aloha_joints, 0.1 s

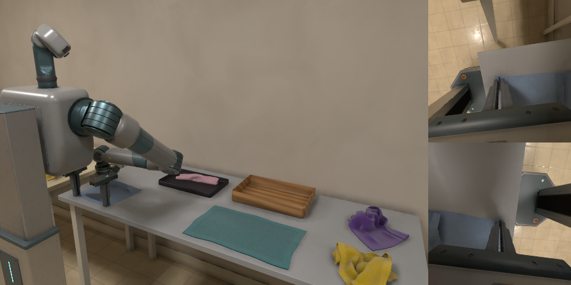R joints 54 7 -99 118 -127 96 27, 313 66 813, 0 0 -100, -100 8 0, 5. L joints 69 60 -119 138 -134 70 -1, 319 290 813, 0 0 -100, 100 -1 0, 7. Torso joints 797. Base. Camera -642 -1046 1532, 85 45 -28, 47 -88 1
[1.205, 1.046, -2.069, 2.405, -2.341, 1.214, -0.024, 0.05, 0.946, 0.115, -1.727, 2.064, -2.225, 1.677, 0.473, 0.04, 0.797, 0.000, 0.000, 0.000]

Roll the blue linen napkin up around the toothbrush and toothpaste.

[1.204, 1.040, -2.068, 2.399, -2.345, 1.217, -0.022, 0.03, 0.947, 0.116, -1.726, 2.056, -2.223, 1.673, 0.466, 0.02, 0.796, 0.000, 0.000, 0.000]
